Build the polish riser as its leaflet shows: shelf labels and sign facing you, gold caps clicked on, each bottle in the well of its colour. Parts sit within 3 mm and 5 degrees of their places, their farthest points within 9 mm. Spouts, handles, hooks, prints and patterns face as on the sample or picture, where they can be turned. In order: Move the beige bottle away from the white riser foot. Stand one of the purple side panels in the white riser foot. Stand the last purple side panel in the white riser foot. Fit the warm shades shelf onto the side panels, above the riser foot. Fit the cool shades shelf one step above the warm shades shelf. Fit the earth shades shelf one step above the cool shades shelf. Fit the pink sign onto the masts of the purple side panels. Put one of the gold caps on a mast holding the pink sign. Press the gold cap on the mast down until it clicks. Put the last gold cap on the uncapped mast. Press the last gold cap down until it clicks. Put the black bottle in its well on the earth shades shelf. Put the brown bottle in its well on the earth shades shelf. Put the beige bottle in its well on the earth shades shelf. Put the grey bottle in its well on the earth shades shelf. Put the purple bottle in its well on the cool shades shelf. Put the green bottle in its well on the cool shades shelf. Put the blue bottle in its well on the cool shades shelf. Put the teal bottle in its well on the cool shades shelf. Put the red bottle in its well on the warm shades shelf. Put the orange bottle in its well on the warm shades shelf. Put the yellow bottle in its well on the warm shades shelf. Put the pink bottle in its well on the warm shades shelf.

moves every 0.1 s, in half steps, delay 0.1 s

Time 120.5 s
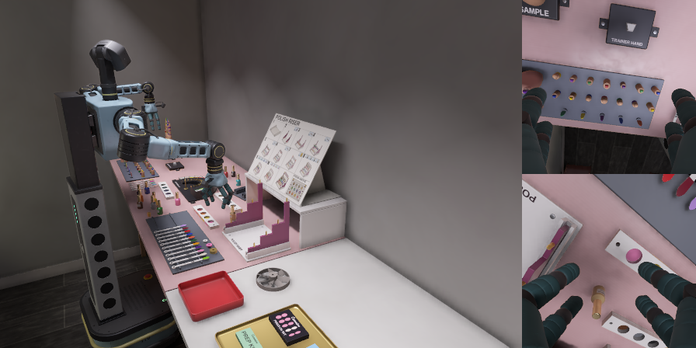C519 R457650583501600505406499533053t518465631i519535631m481535631r481465631e402576530 L343612771500600500558500419112t519566631i519434631m481434631r481566631e272564746

R431562584496396502500
R446564562496406500500
R463556540498426498500
R475544521498446498500
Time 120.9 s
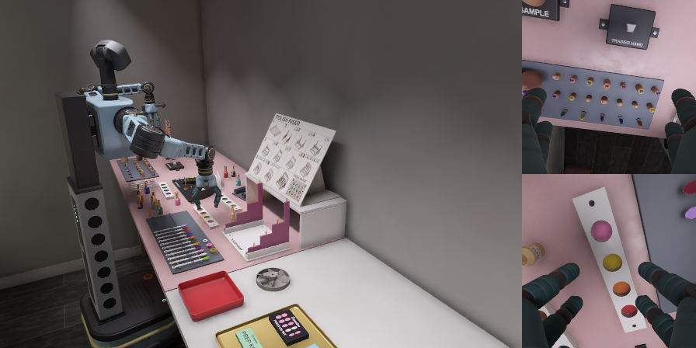C519 R445659598499600501403499475053t518465631i519535631m481535631r481465631e413575535 L344612771500600500558500419112t519566631i519434631m481434631r481566631e272564746

R485526508500468500500
R494512503500484500500
hold
hold
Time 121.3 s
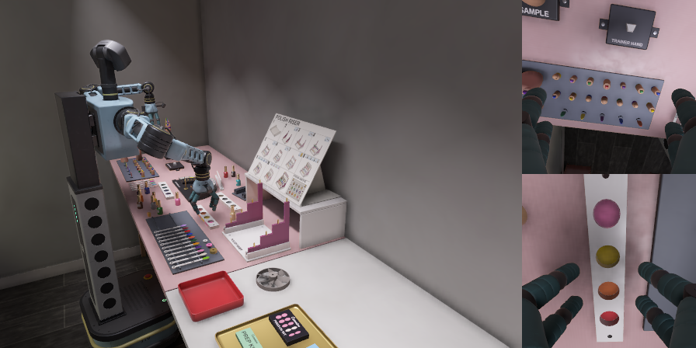C519 R442665601500600500412499453053t518465631i519535631m481535631r481465631e417576537 L344612771500600500558500419112t519566631i519434631m481434631r481566631e272564746

hold
R500520498
R500536498
R498546498
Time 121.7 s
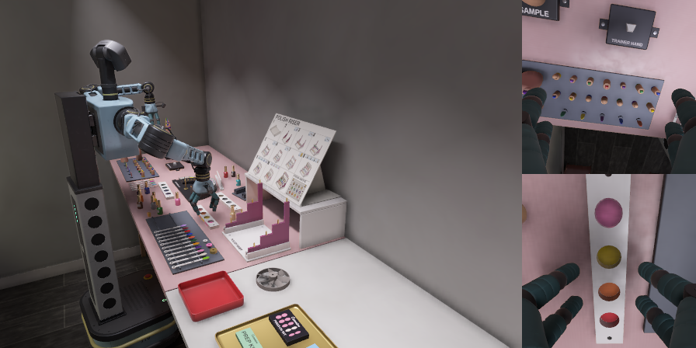C519 R442666601500600500412500452053t518465631i519535631m481535631r481465631e418576537 L344612771500600500558500419112t519566631i519434631m481434631r481566631e272564746

R498542500
R498528500
hold
R498506498
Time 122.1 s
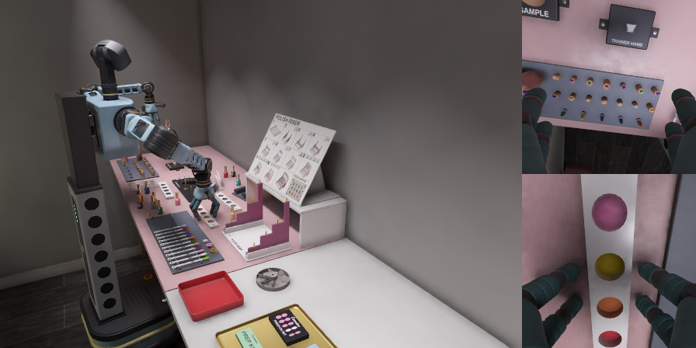C519 R442673601500600500412499452053t518465631i519535631m481535631r481465631e421577540 L344612771500600500558500419112t519566631i519434631m481434631r481566631e272564746

hold
hold
R500502498t500499501r500500501
Rt500513501i500487500m500491501r500512501
hold
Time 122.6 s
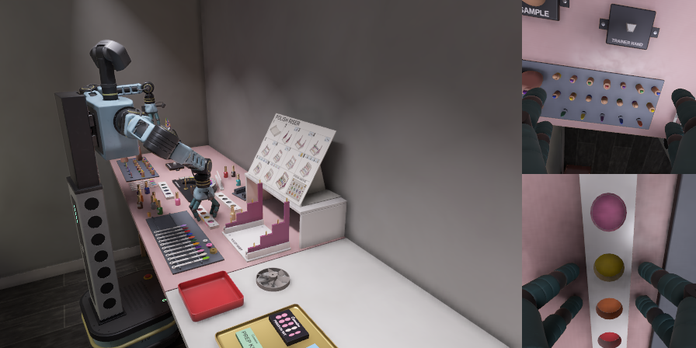C519 R442673601500600500412500452054t518465631i519535631m481535631r481465631e421577540 L344612771500600500558500419112t519566631i519434631m481434631r481566631e272564746

Rm500492500r500509500
Rt500504500m500495500r500501501
Rt500502500i500494499m500494499r500500501
Rt500501500m500493499r500502501
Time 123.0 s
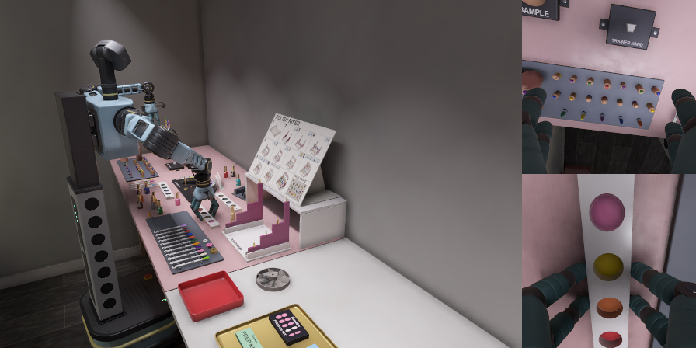C519 R443673601501600500412500452036t518473632i519526631m481527631r481474632e421577540 L344613771500600500558500419112t519566631i519434631m481434631r481566631e272564746

hold
hold
Rm500501500
hold
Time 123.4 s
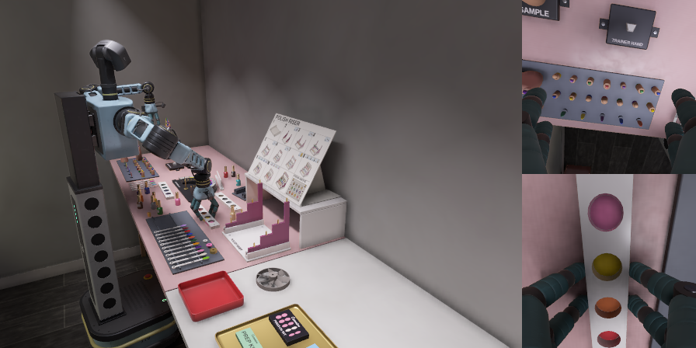C519 R442673601501600500412501452036t518472632i519525631m481525631r481473632e421577540 L343612771500600500558500419112t519566631i519434631m481434631r481566631e272564746

Rm500501499
hold
Rm500498499
Rm500497499
R498502498t500503499i500499500m500500501r500504499
R498490496t500515496i500481494m500483496r500522493
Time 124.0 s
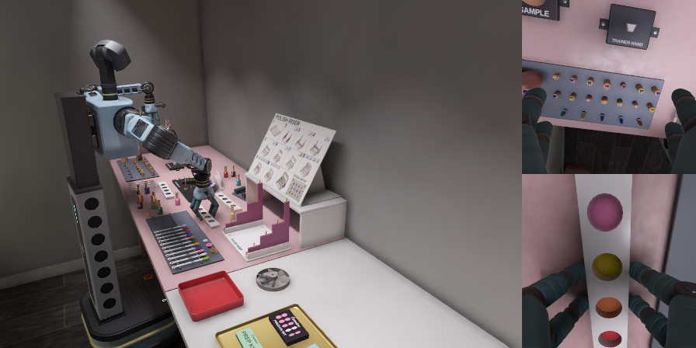C519 R442673601500600500412501452036t518472632i519525631m481526631r481473632e421577540 L343612771500600500558500419112t519566631i519434631m481434631r481566631e272564746

R499476492t500526489i500464483m500466486r500538482
R505454478500500500500t500533484i500453471m500455474r500547471e459492475
R509440457i500453470r500545472e436492462
R525434422t500530486m500455473r500544473e411492453
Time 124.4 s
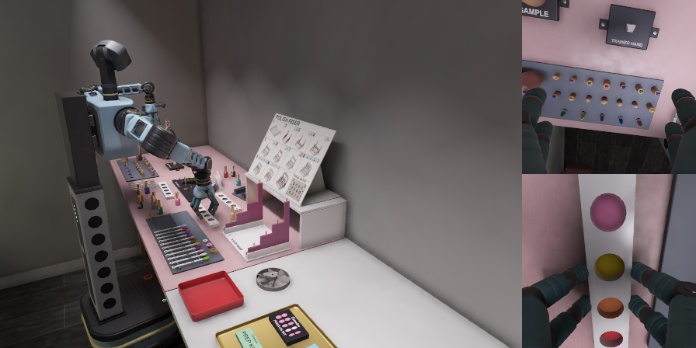C519 R443670600500600500412500452032t518477630i519525632m481526631r481477631e418576538 L344612771500600500558500419112t519566631i519434631m481434631r481566631e272564746

R541436390500502500500i500454471
R560446366
R578456358
R593464362e467500492
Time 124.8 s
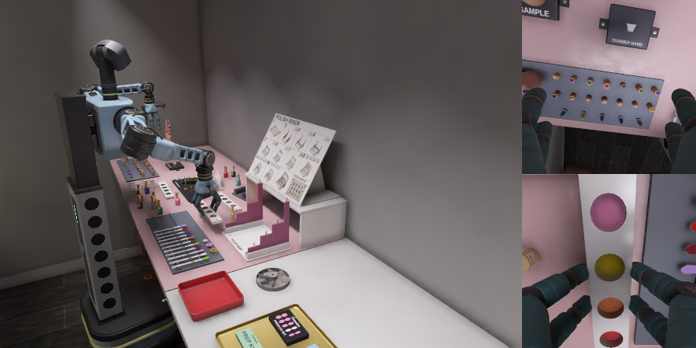C519 R449659585500600500412500453032t518477630i519525631m481526631r481477631e404574531 L343612771500600500558500419112t519566631i519434631m481434631r481566631e272564746

R608466372e500506500
R621466386e531508510
R630466395e554506519
R622474406e569508526
